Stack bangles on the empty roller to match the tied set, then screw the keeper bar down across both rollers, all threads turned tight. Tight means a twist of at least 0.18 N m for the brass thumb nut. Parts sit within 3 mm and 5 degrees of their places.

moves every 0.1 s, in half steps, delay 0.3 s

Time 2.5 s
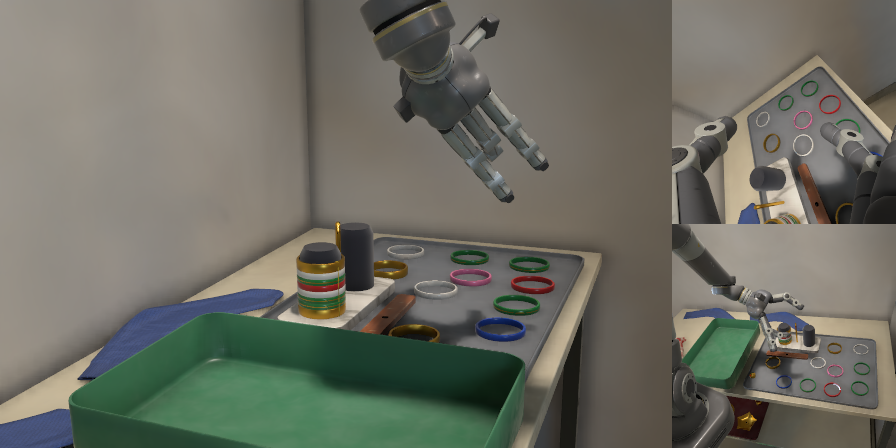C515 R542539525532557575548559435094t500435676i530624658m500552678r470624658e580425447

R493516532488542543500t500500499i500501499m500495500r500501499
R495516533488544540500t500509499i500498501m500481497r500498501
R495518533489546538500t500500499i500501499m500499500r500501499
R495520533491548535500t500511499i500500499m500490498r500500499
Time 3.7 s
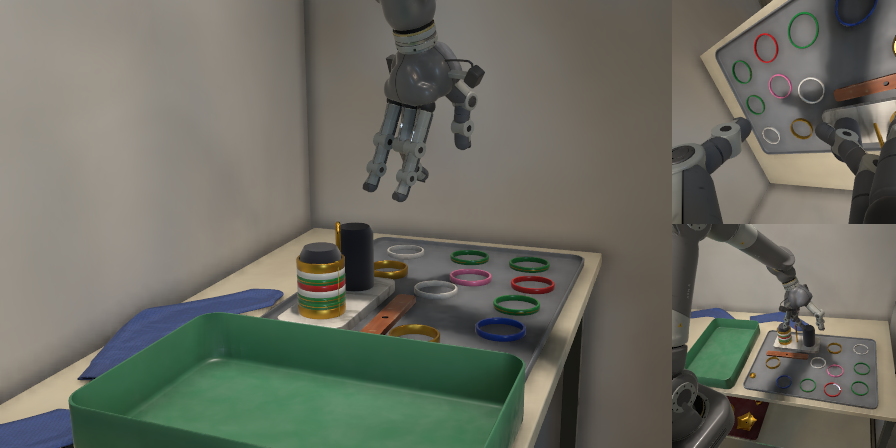C515 R538552546522594527421534449074t500450676i530620661m500547678r470620661e579432470

R494524530493556522500i500503497r500503497
R497524529494558520500i500503497r500503497
R497522529495558518500i500503497r500503497
R496522528494558520500i500507494r500507494
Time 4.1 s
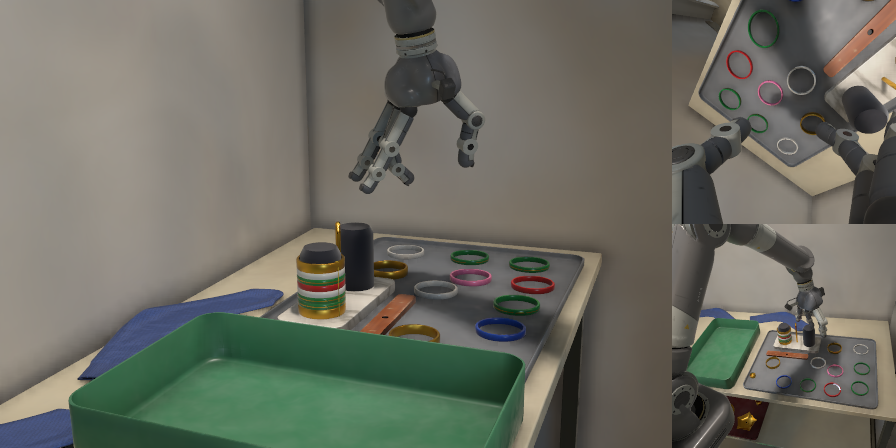C515 R537557552515598514402517489075t500450676i530619662m500548678r470619662e578437479

R496524528496558521500
R499526531496556521500
R498526528493556522500
R498526528493558522500i500501499r500501499
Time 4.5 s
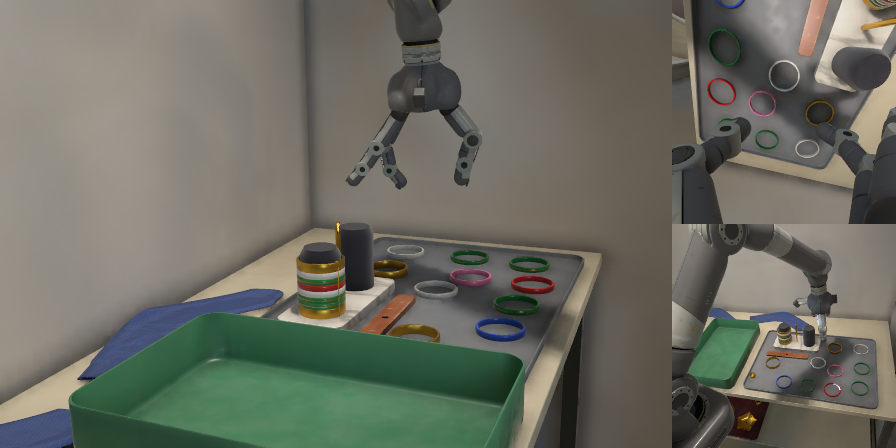C515 R535563559505600504406503534075t500450676i530619662m500548678r470619662e578442486

R497528529493556522500
R497526529490556522500
R498528528489556524500
R498528528488554525500
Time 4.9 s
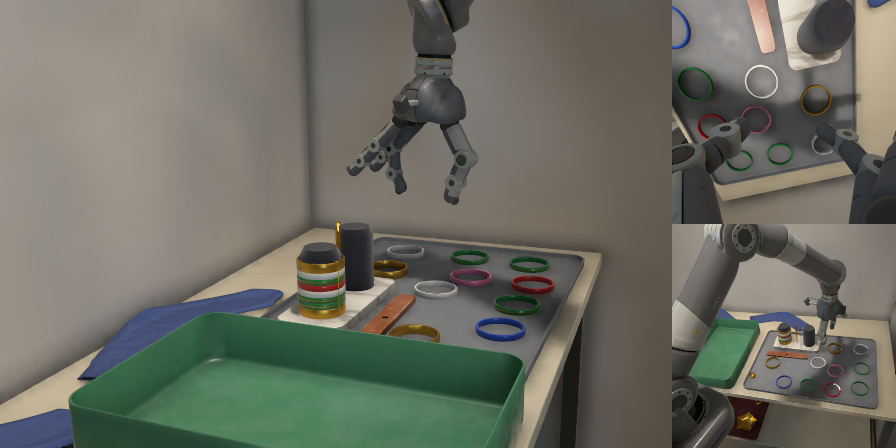C515 R534569565490599500431493572075t500450676i530625657m500548678r470625657e580446493

R498528525488550525500
R498526525487542523500
R498522521489536519500
R497516515492528516500
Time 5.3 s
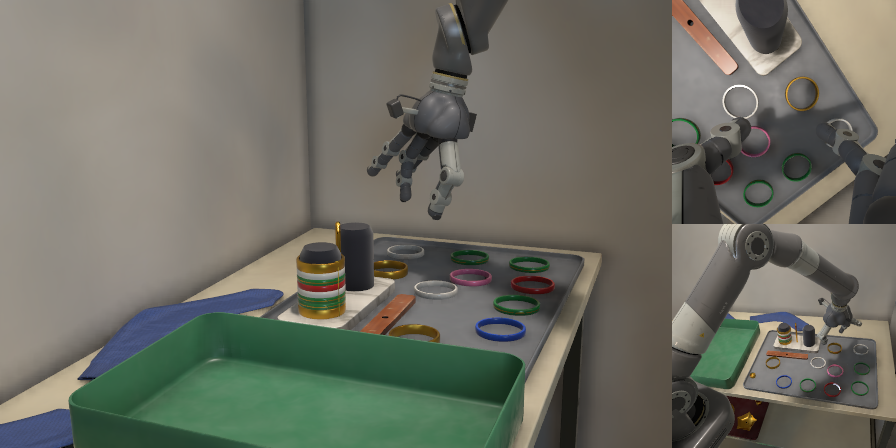C515 R533575571472596499469492595075t500450676i530625657m500548678r470625657e584450500

R499512509492520512500
R501508506496510507500
R499504502
hold
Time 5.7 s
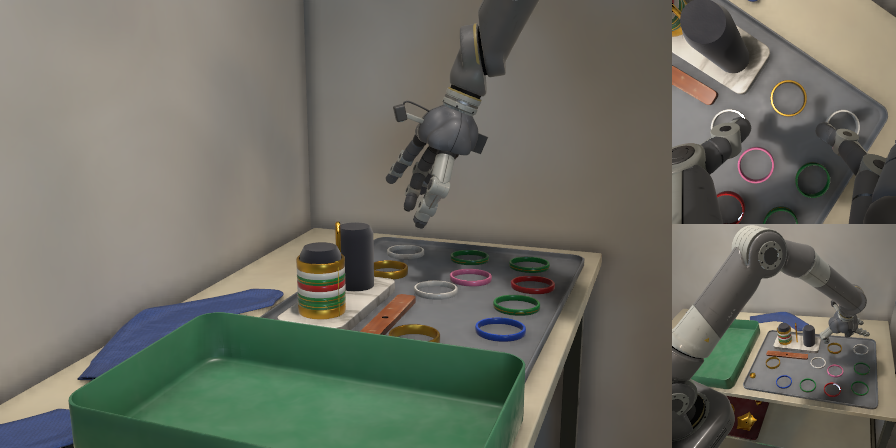C515 R533579576460592500495498600075t500450676i530625657m500548678r470625657e588454505

R500498500500500500500
hold
R500500500
R490516501500502500500
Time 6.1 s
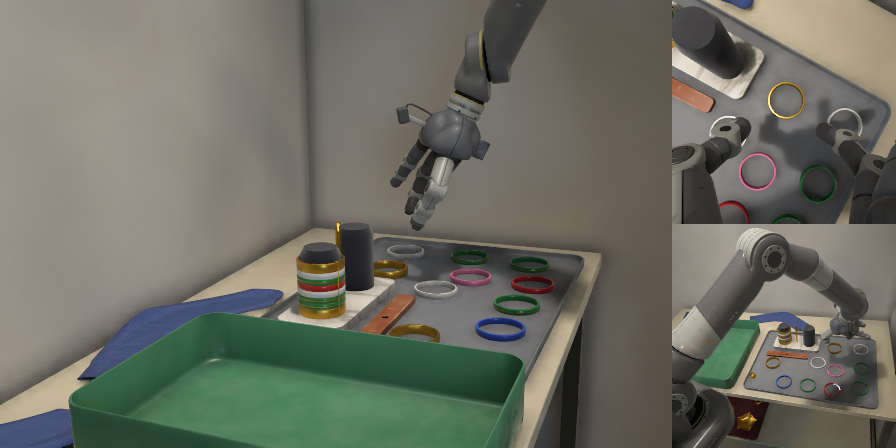C515 R532580576458591500498499600075t500450676i530625657m500548678r470625657e589454506

R477538502500506500500
R464560503500508500500
R457574503502508501500
R460570502502508501500
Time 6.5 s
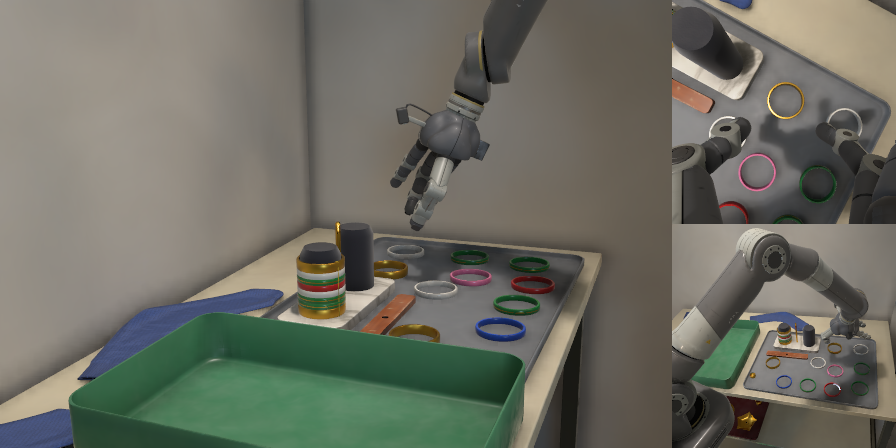C515 R531583576458591500499499600075t500450676i530625657m500548678r470625657e587457507

R472556503502508501500
R484544502
R493538500
R498526499500502500500
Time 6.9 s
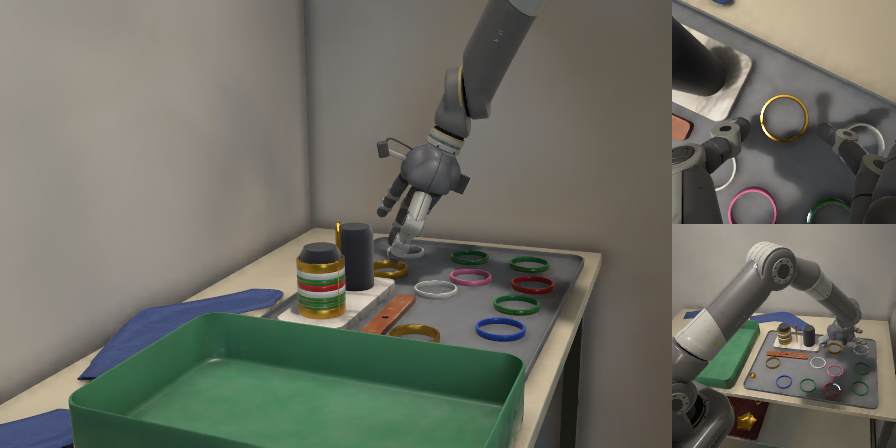C515 R522598577458591503505499600075t500450676i530625657m500548678r470625657e581467511

R500510500
hold
hold
Rt500505501m500495501
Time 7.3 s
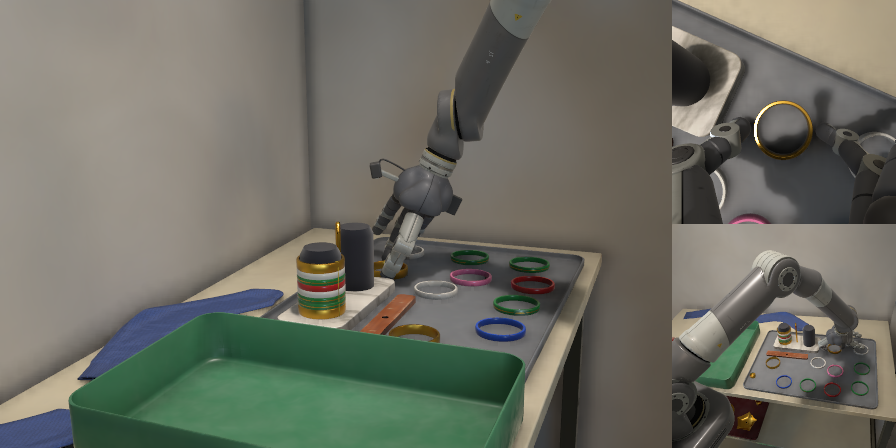C515 R521603577457590503507500600075t500449675i530625657m500548678r470625657e581471512

Rt500512501m500488501
hold
Rt500508500m500495500
Rt500502499i500499501m500497499r500499501
R500506500t500505499i500495504m500492498r500495504
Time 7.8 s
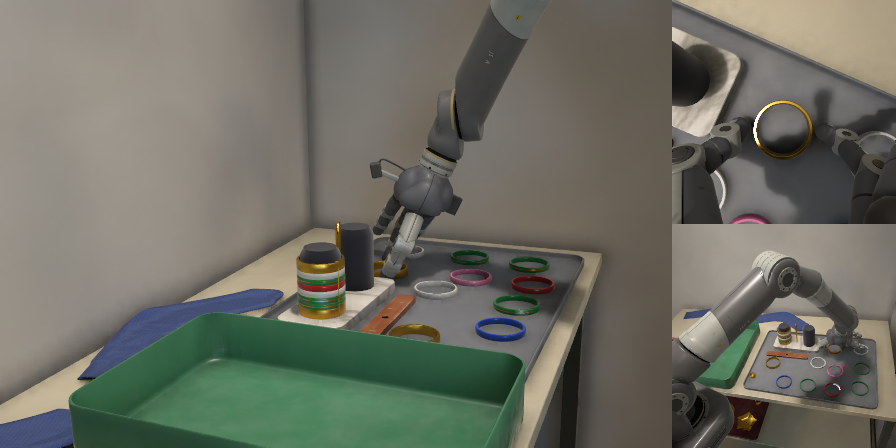C515 R521603577457590503507500600068t500452676i530625657m500543678r470625657e581471512

R500482500t500507499i500493506m500488498r500493506
R500448500i500493506m500489498r500493506
R500416500t500509499i500492506m500487498r500492506
R499402494501498498500i500492506r500492506
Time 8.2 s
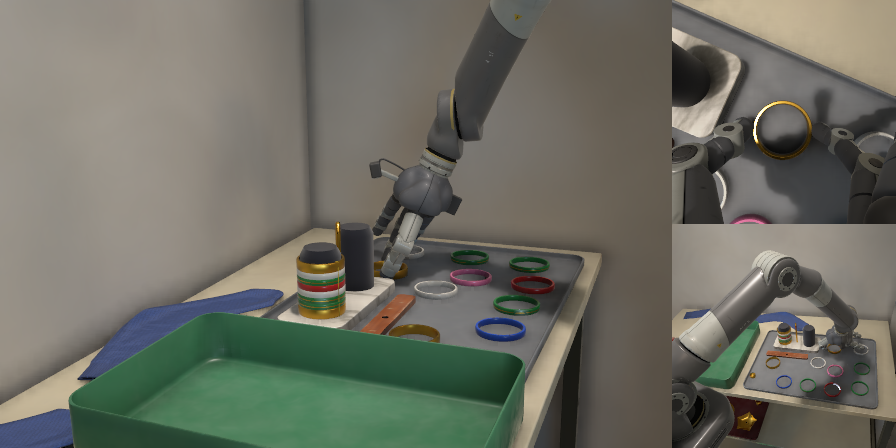C515 R521602577458591503507500600065t500453676i530621660m500542678r470621660e581470512

R494402487501492498500t500509499i500492506r500492506
R487406477500486500500i500492505r500492505
R476424457498480499500i500492505r500492505
R466446436498478499500
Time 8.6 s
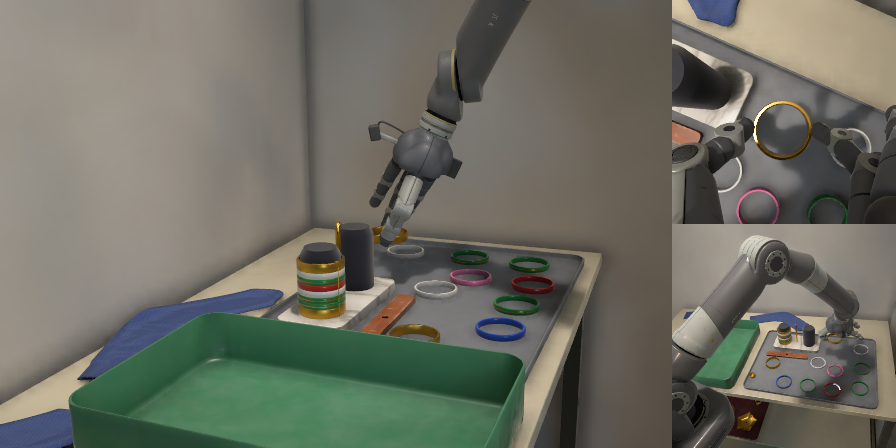C515 R520582576458591504505498600064t500454676i530612667m500541678r470612667e582457504

R460474427500480500500i500494503r500494503
R460496427500484500500e483482472
R467508437498488499500i500495502r500495502e481492478
R471512449498490499500i500495502r500495502e487498487
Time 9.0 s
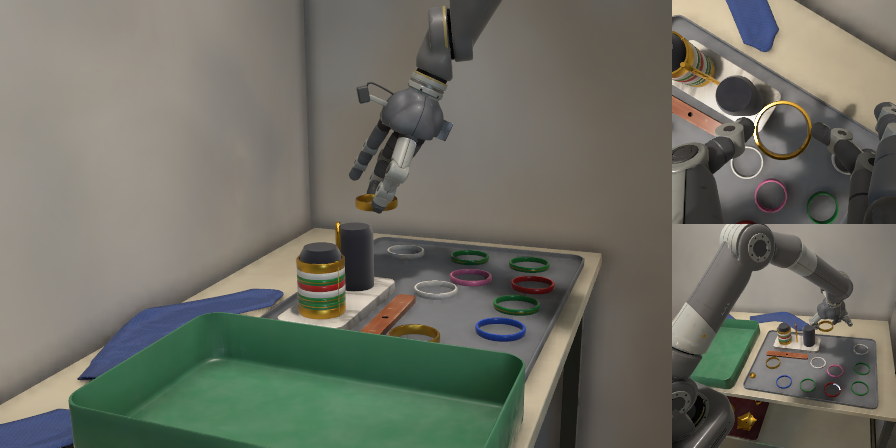C515 R513570563458591498490498599064t500454676i530604672m500541678r470604672e582448496

R480510465497492501500i500495502r500495502e490500493
R488506478499494502500e495500497
R494504487e498500499
Re498500499
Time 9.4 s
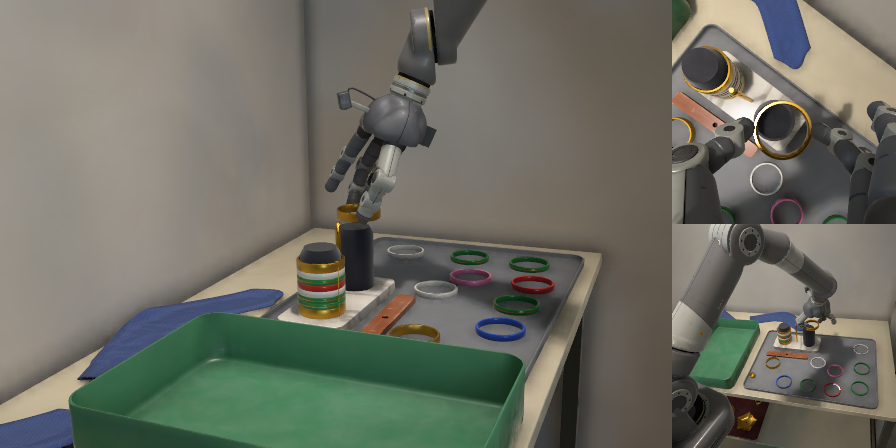C515 R507572552458591493482499598064t500454676i530597675m500541678r470597675e578447492

R498500499
hold
hold
hold
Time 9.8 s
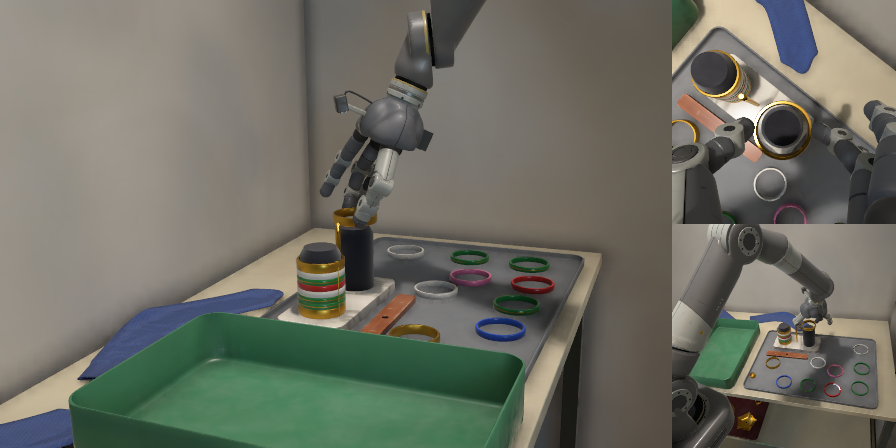C515 R506572550458590493481499598064t500454676i530596676m500541678r470596676e578447492

R500506500
R500516500
R500526500
R501534498
R501536498
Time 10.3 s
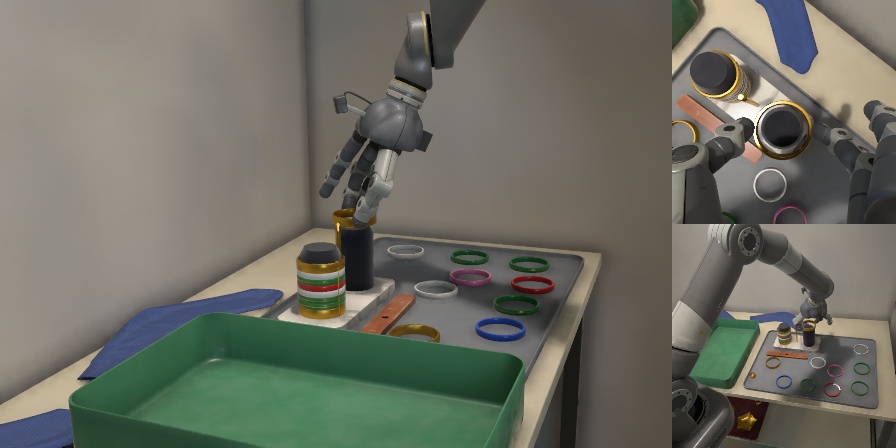C515 R506574550458590493481499598064t500454676i530596676m500541678r470596676e578448493

R500536500
R500536500
R500536500
R502536501
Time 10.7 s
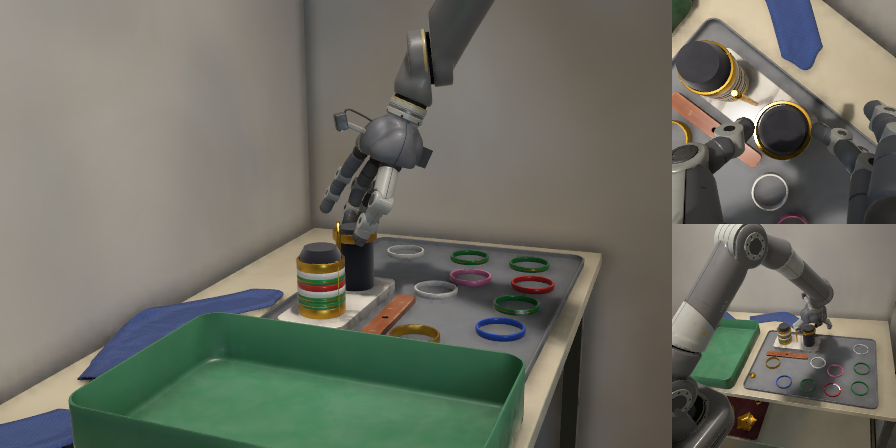C515 R506581550458590493481499598064t500454676i530596676m500541678r470596676e576452496

R500534500
R500534500
R500536500
R500536500
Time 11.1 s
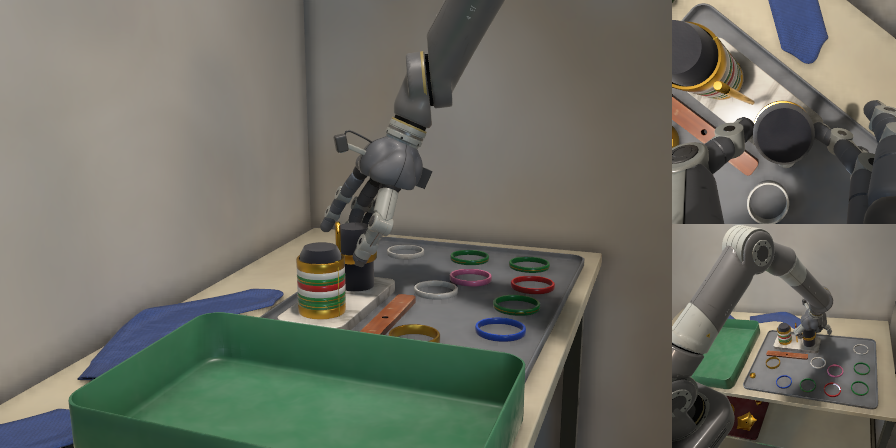C515 R506589550458590493481499598064t500454676i530596676m500541678r470596676e575456499

R500532500
R500518500
hold
hold
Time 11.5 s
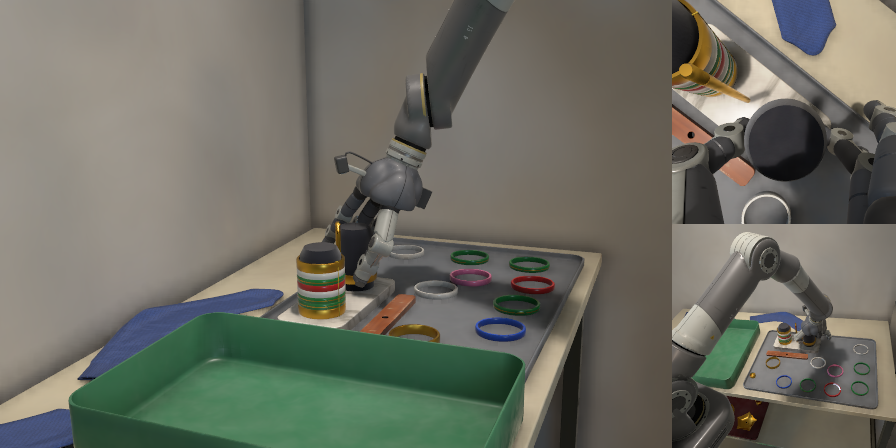C515 R506597550458590493481499598064t500454676i530596676m500541678r470596676e574461502

hold
Rt500504499m500494499
R501502498500502500500t500499500m500499500
Rt500498500m500501500
R500500500t500497500m500502500
Rt500496500m500503500
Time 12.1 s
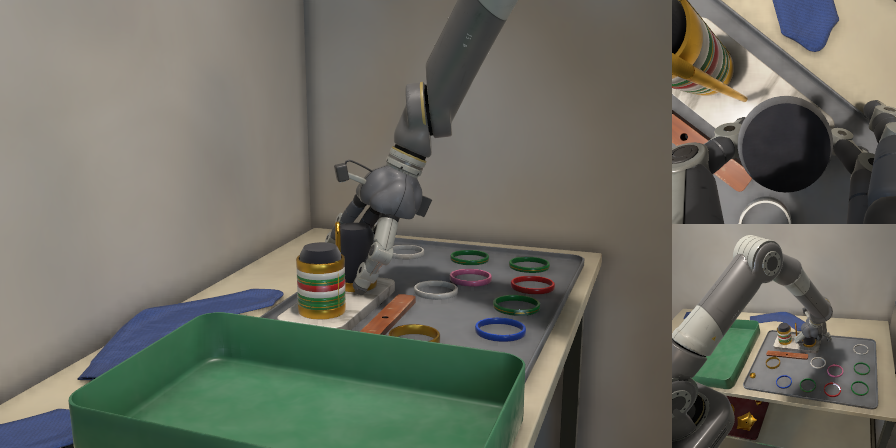C515 R506599550458590493481499598065t500454676i530596676m500542678r470596676e574462503

Rt500496500m500504500
Rt500496500m500503500
Rt500496500
R504498501501500498500t500500501i500529481m500499500r500529481
R529486500501502496500t500505500i500527483m500494499r500527483
R556472499501506491500t500509500i500516491m500489499r500516491
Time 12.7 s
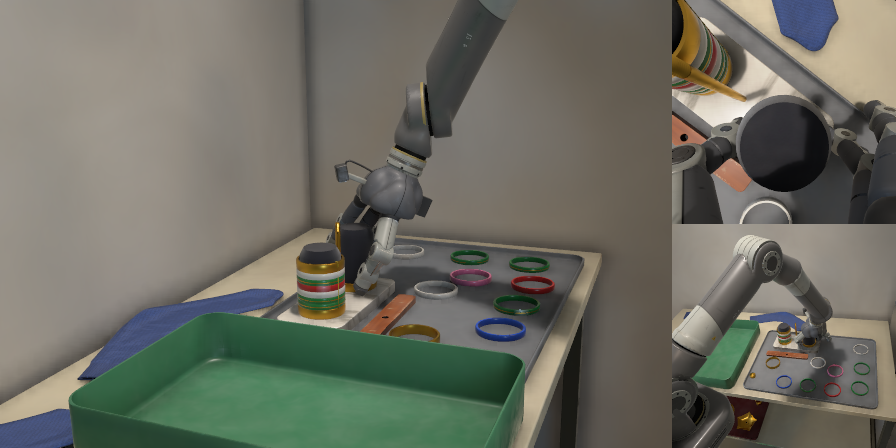C515 R506599550458590493481499598074t500449676i530596676m500547678r470596676e574462503

R582472490500512486500t500509499i500493505m500488498r500493505
R592482477499516480500t500496500i500504496m500504501r500504496
R596490468499518476500t500497500i500505496m500508501r500505496
R598494465499518476500i500515488r500515488
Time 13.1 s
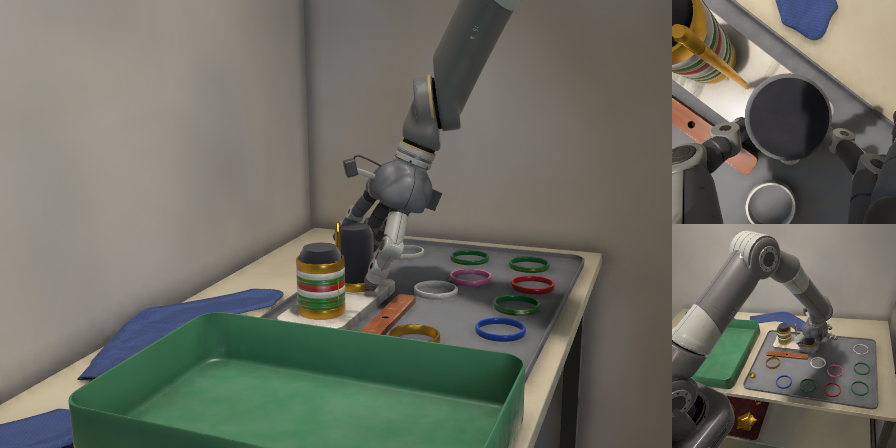C515 R515595550462592495485499599063t500454676i530620661m500540677r470620661e577454498

R599496463499518476500i500510491r500510491
R598496462499518476500i500504496r500504496
R598496462499516476500i500502498r500502498
R595496462498516477500i500503497r500503497
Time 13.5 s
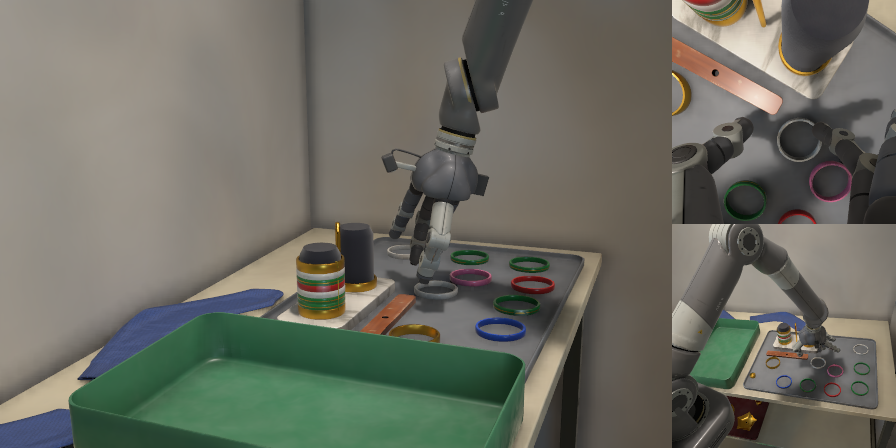C515 R537593543477597499499500600069t500452676i530622659m500545678r470622659e577445489

R584498467500516478500
R570498475501512481500i500504496r500504496
R539498485
R512500496499502494500
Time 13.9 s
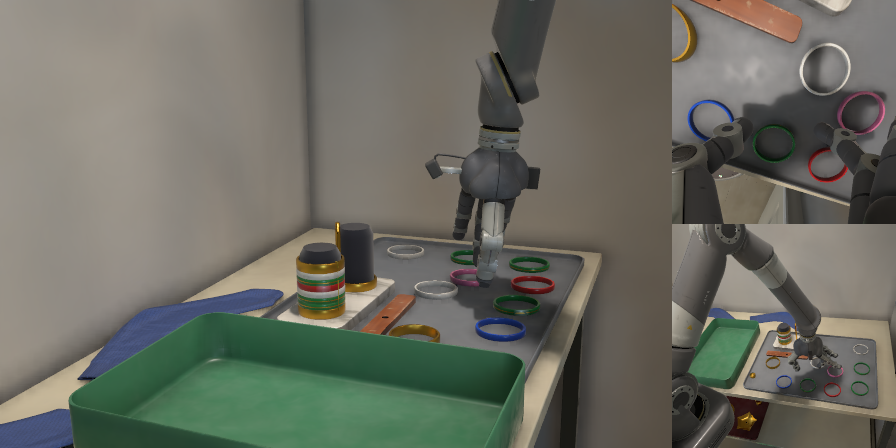C515 R559592535493600501513500599070t500452676i530622660m500545678r470622660e575440480

hold
hold
R499522497
R501542498
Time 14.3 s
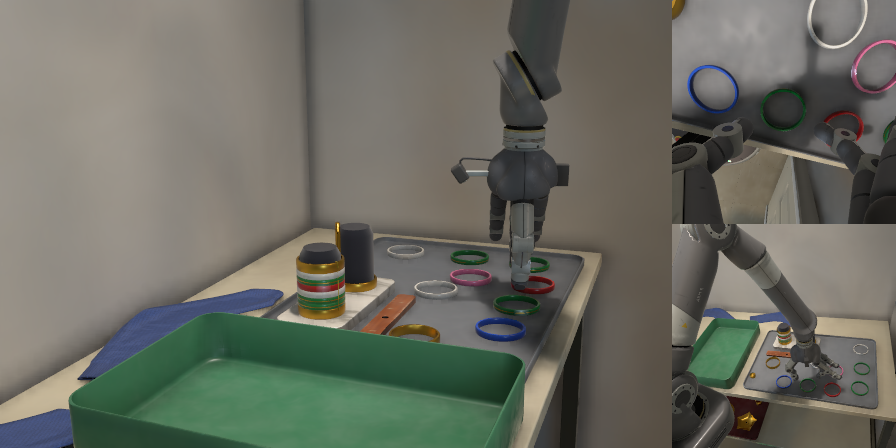C515 R566591532500600502517498599070t500452676i530622660m500545678r470622660e574439478

R500544500
R500536500
R500530500
R500526500
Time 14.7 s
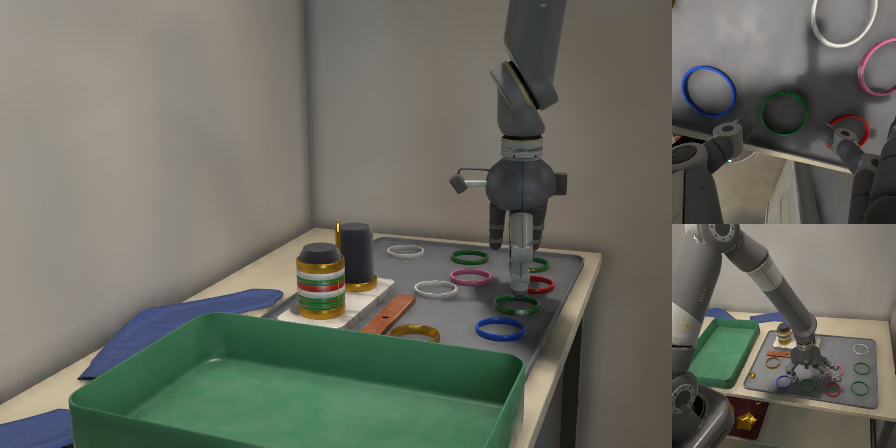C515 R566598532501600501517499599070t500452676i530622660m500545678r470622660e572444482

R500516500
hold
Rm500501500
hold
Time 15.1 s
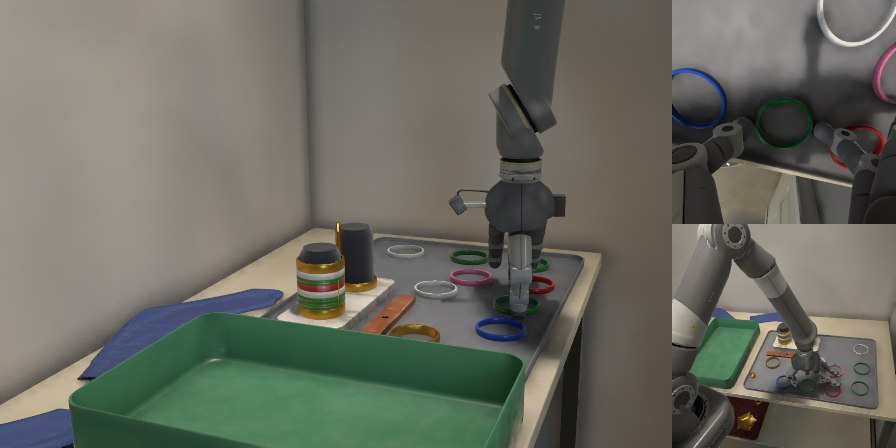C515 R566603532501600501517499599070t500452676i530622660m500545678r470622660e571447486

Rt500504500i500503497m500496500r500503497
Rt500510500m500495500
hold
Rt500505500m500495500
Rt500501500m500498500
Rt500502500i500501499m500495500r500501499
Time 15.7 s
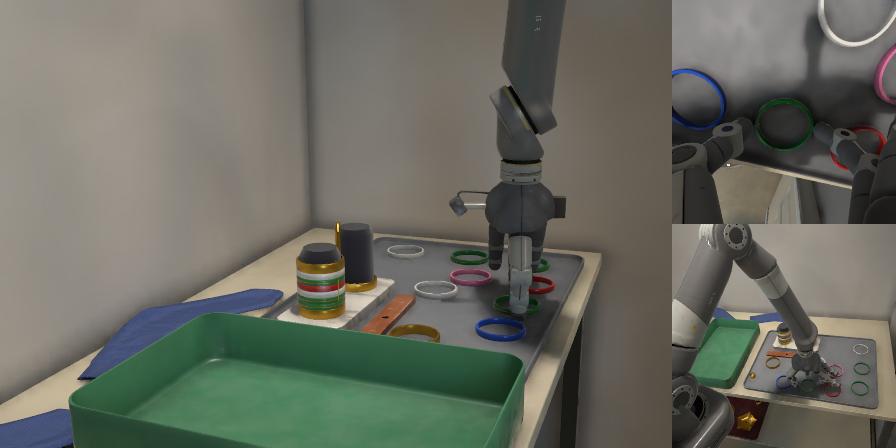C515 R566603532500600501517499599066t500454676i530621660m500543678r470621660e571447486

Ri500499501r500499501
Rt500503500i500498502r500498502
R500500500i500498501r500498501
R497474501
R491442503502498501500
R459432511500490500500t500504499i500495504m500495499r500495504
R426438520500482500500i500493505r500493505
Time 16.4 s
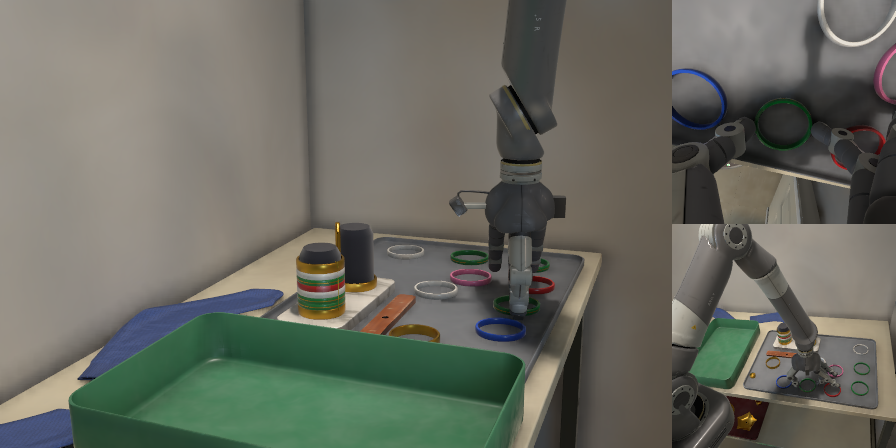C515 R566603532501600501517499599064t500455676i530617663m500542678r470618663e571445484

R407446527500480500500
R409448528498482499500t500503500i500497502r500497502
R410448526498482499500
R407448527500480500500
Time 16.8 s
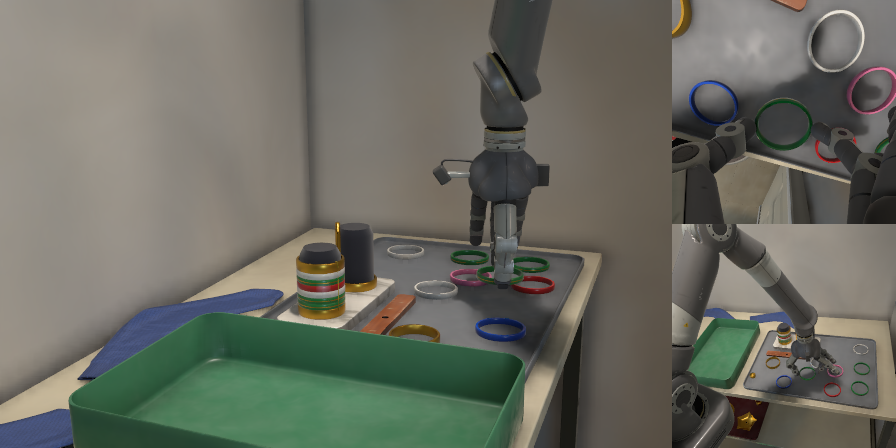C515 R554589535499600501508499600063t500456676i530613667m500542678r470613667e569441476

R407450527502480501500
R410454526502482501500
R410468526500482500500
R413484526500482500500
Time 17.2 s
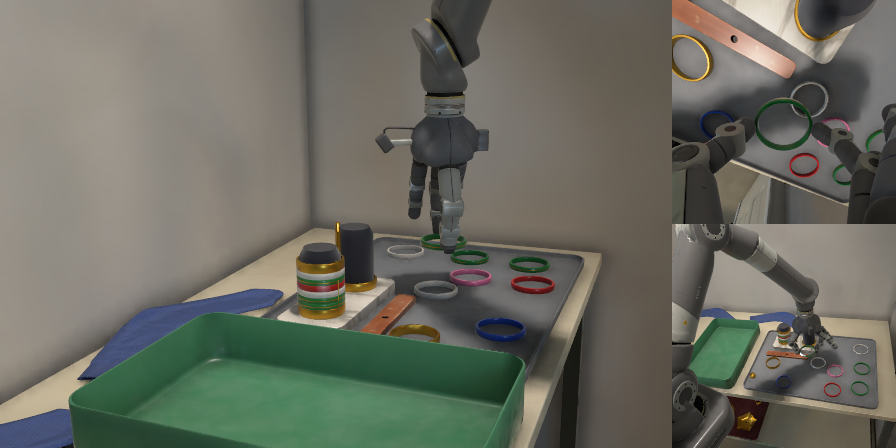C515 R534577541500600501493499600064t500455676i530611667m500542678r470611667e565443473

R425500522500484500500
R438506517502488501500
R458508513501492503500
R473506508501494503500
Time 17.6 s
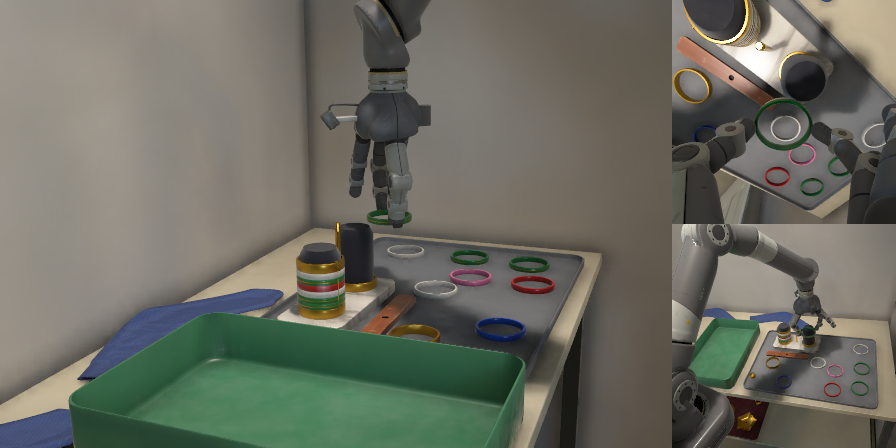C515 R514571547500600501479499598064t500455676i530611668m500542678r470611667e559451476

R487504506
R494500501
hold
R500500500
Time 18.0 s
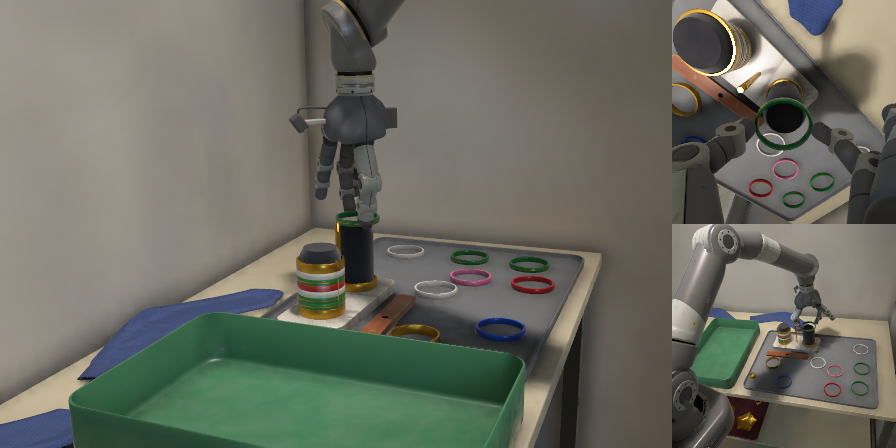C515 R506573549500600501473499596064t500455676i530611668m500542678r470611667e556456478

hold
R500500500
hold
R501506498
R502516497e491508496
R501528498
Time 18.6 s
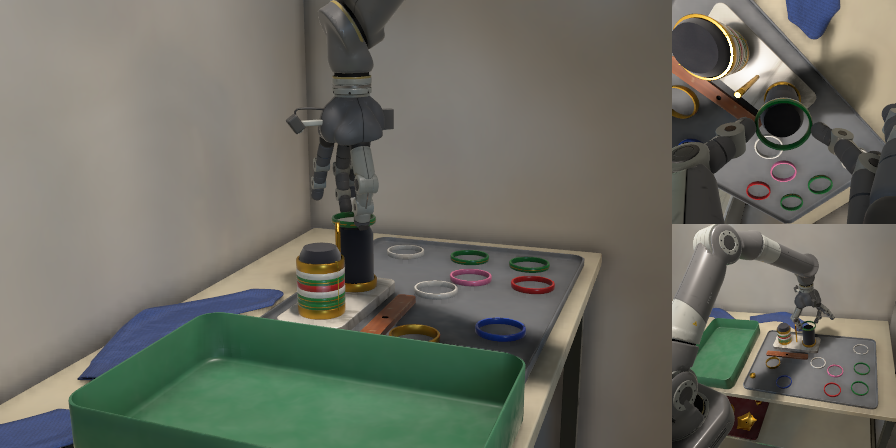C515 R505573549499600501473498596064t500455676i530611668m500542678r470611667e556456478

R500534500
R502538501
R500536500
R498536499
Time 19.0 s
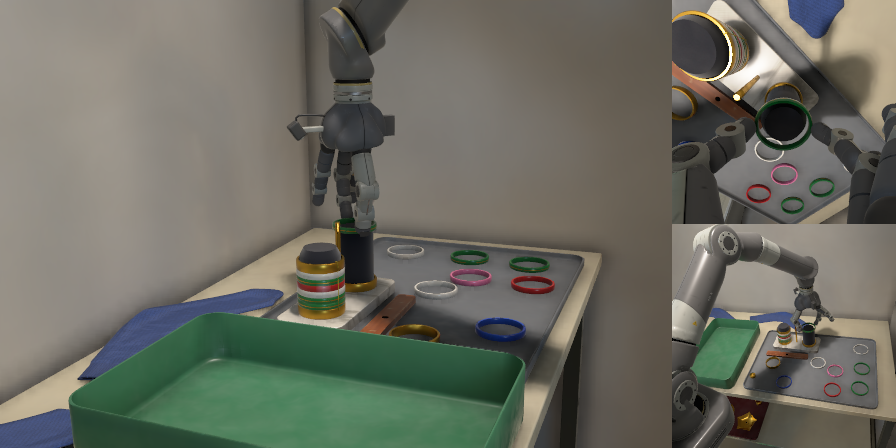C515 R505577549499600501473499596064t500455676i530611668m500542678r470611667e554459478

R500536500
R500536500
R500538500
R500536500
